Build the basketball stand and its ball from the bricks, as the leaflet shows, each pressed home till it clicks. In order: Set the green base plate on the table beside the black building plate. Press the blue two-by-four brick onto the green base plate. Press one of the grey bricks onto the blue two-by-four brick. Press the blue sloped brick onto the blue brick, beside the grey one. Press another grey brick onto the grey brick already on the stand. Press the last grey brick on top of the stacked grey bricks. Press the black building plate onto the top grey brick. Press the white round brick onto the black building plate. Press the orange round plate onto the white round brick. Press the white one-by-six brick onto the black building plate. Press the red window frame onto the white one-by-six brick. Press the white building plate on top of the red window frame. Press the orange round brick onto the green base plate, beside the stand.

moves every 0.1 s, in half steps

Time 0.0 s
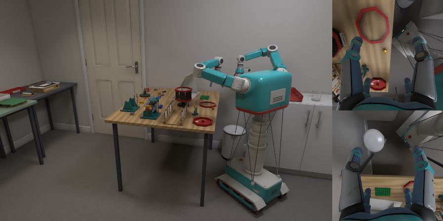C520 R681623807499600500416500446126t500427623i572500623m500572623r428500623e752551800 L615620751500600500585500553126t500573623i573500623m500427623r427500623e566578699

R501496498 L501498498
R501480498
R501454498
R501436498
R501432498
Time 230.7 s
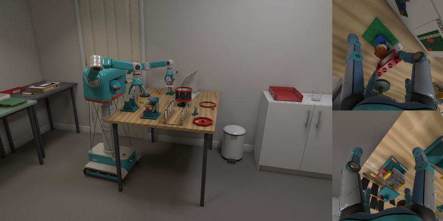C520 R443620677500600500532500595126t500427623i572500623m500572623r428500623e376556652 L508641868500600500591500458057t500535623i581500620m500464623r425500622e442599897

hold
hold
L500502500
L499508501
L499516501
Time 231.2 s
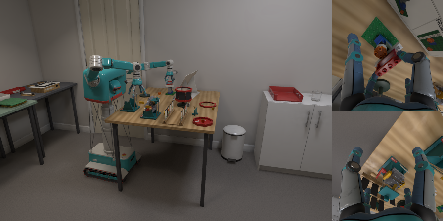C520 R443620677500600500532500595126t500427623i572500623m500572623r428500623e376556652 L508641868501600500591500458057t500535623i581500620m500464623r425500622e442600897

L499524501
L500526500
L499524501t500479493m500531489
L499522501t500477492m500533487
L499508501t500476491m500535486
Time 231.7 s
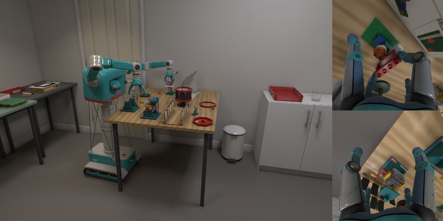C520 R442620677500600500532500595126t500427623i572500623m500572623r428500623e376556652 L508642868501600500591499458057t500535622i581500620m500464622r425500622e442600897

L499496501
L499494501
hold
hold
hold
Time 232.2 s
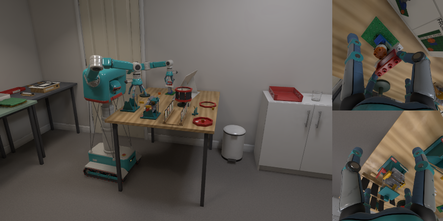C520 R443620677500600500532500595126t500427623i572500623m500572623r428500623e376556652 L508641868500600500591500458057t500535622i581500620m500464622r425500622e442600897

L500496500t500483495i503500498m500526492
Lt500495499i501500500m500508499
Lt500501500m500499500
Lt500502500m500498500
Lt500503500m500497500
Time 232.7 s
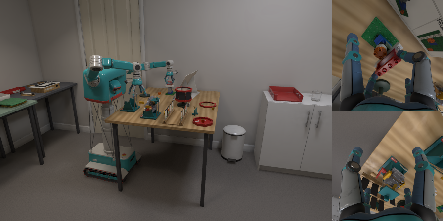C520 R443620677500600500532500595126t500427623i572500623m500572623r428500623e375556652 L508641868500600500591500458062t500537623i581500620m500462623r425500622e442600897

Lt500504500m500496500r499500499
Lt500507500i508500495m500493500r489500494
Li508500494m500494500r487500492
Li508500495m500496500r486500491
Li507500495r488500491
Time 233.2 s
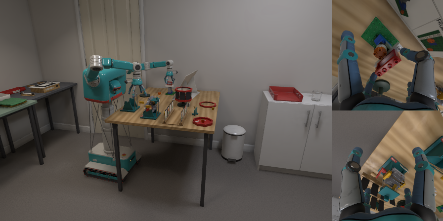C520 R443620677500600500532500595126t500427623i572500623m500572623r428500623e375556652 L508641868500600500591500458075t500544623i588500615m500455623r414500616e442600897

L499492501t500501500i508500494r491500493
L499476501r493500495
L497460500i504500496
L497454500
L499456501i502500498
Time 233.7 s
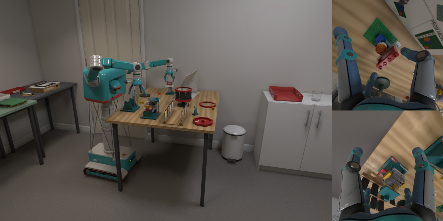C520 R443620677500600500532500595126t500427623i572500623m500572623r428500623e375556652 L508635868500600500591500458076t500545623i594500611m500455623r404500608e443597896

L499474501i503500497
L497490500
hold
hold
Lt500501501
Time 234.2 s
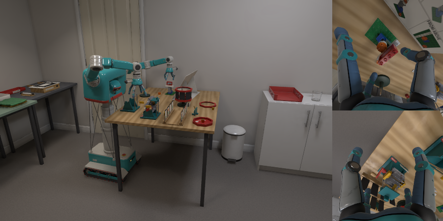C520 R443620677500600500532500595126t500427623i572500623m500572623r428500623e375556652 L508632868500600500591500458076t500545623i594500611m500455623r404500608e443596896

Lt500505502m500495502
Lt500514503m500486503
Lt500522501i502500498m500478501
Lt500522499m500477499
Lt500514498
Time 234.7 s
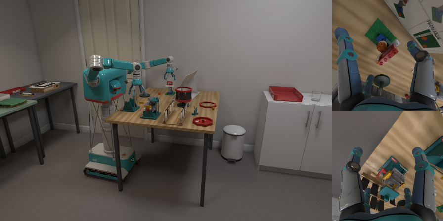C520 R443620677500600500532500595126t500427623i572500623m500572623r428500623e375556652 L508632868500600500591500458116t500565625i593500611m500436625r404500608e443596896

Lt500509498i502500498m500492498
Lt500504499
Lt500501499i502500498
L497496497t500494500i504500496m500504500
L493494487500498500500t500487500i504500496m500512500
